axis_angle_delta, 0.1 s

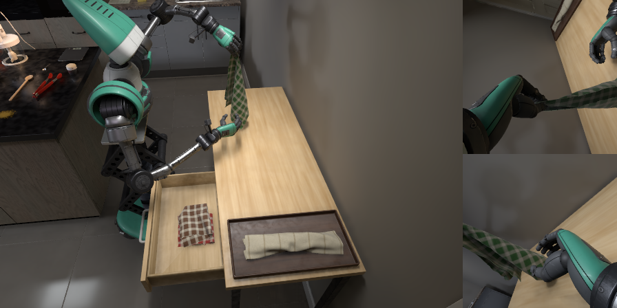R 492 -18 1015, 23 97 0, 97 -23 -1, 35, tips 15 22 124, 21 72 125, 4 72 125, -13 72 122, -28 74 109. L 527 103 1287, 61 25 -75, -39 92 -2, 0, tips 15 -42 124, 24 -49 125, 5 -49 126, -12 -46 122, -28 -49 109. Base. Camera 354 -1139 1863, 9 71 -70, 99 -12 0

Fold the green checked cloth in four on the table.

right position: 0.0 0.0 0.0; gripper: 3.5; thumb: 0.0 -0.1 0.0; index: 0.0 -0.1 -0.1; middle: 0.0 0.0 0.0; ring: -0.1 -0.1 0.0; little: 0.0 0.0 0.0
left position: 0.0 0.0 0.0; thumb: 0.3 -2.6 -1.2; index: -0.5 1.3 -0.6; middle: 0.0 0.9 -0.5; ring: 0.0 0.0 0.0; little: 0.0 0.0 0.0
base: 0.0 0.0 0.0
